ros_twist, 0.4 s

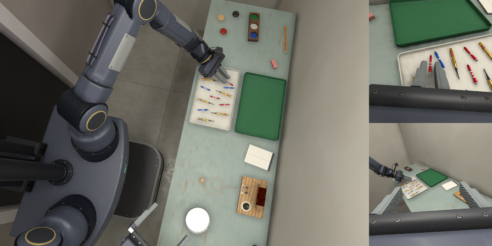R 381 -50 291, 52 83 -18, 84 -54 -9, 110. L 478 509 26, 74 -28 -61, -35 -94 0, 14. Camera 395 73 982, -5 22 -98, 98 21 0

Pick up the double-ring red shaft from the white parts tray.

right_twist: {linear: {x: 0.000, y: 0.000, z: 0.000}, angular: {x: 0.00, y: 0.00, z: 0.00}}
right_gripper: {position: 0.110}
left_twist: {linear: {x: 0.000, y: -0.001, z: -0.012}, angular: {x: 0.00, y: 0.00, z: 0.00}}
left_gripper: {position: 0.014}
